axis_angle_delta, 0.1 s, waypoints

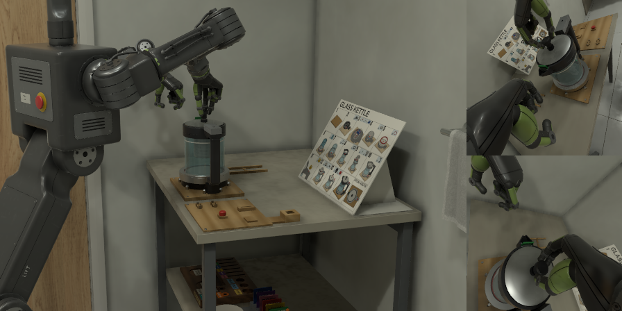R 539 49 246, 1 1 -100, 92 38 1, 22, tips 16 28 124, 24 65 125, 6 64 125, -10 43 56, -22 41 51. L 556 250 220, -1 2 -100, -37 93 2, 20, tips 17 -23 106, 17 -72 107, 6 -44 74, -10 -40 66, -21 -39 60. Base. Camera -841 -1546 623, 67 71 -24, 73 -69 0

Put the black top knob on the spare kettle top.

right position: 0.1 0.1 -0.4; rotation: -0.02 0.04 -1.00 34.0; gripper: 0.7; thumb: 0.3 2.8 -1.0; index: -0.2 -1.6 -0.5; middle: 0.0 -1.2 -0.5; ring: 0.0 0.0 0.0; little: 0.1 -0.1 0.1
left position: 0.0 0.0 0.0; gripper: 2.0; thumb: 0.0 0.0 0.0; index: 0.0 0.0 0.1; middle: 0.0 0.0 0.0; ring: 0.0 0.0 0.0; little: 0.0 0.0 0.0
base: 0.0 0.0 0.0
